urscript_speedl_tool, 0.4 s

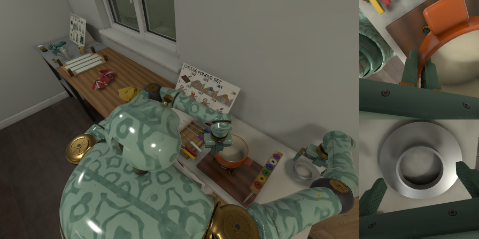R 596 763 358, 1 100 1, 75 0 -66, 110. L 140 679 399, 1 100 1, 100 -1 5, 7. Base. Camera 824, -3 75 67, 100 4 0

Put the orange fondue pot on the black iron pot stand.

speedl(in_tool([0.000, 0.000, 0.000, 0.00, 0.00, 0.00]), a=5) # right
rq_move(0) # right
speedl(in_tool([-0.001, -0.002, 0.001, 0.03, 0.00, 0.00]), a=5) # left
rq_move(204) # left
set_base([0.000, 0.000, 0.000])
